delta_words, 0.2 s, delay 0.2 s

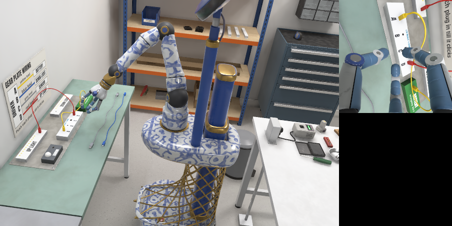R -361 916 1385, -57 77 -28, -66 -23 71, 28, tips 0 -22 147, 20 11 147, -19 11 147. Base. Camera 1895, 5 55 84, 100 -9 0

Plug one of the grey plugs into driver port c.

R right 22 down 8 near 32 tipnear 21 cw 11 tipright 13t500500500i500500500m500500500 B500500500
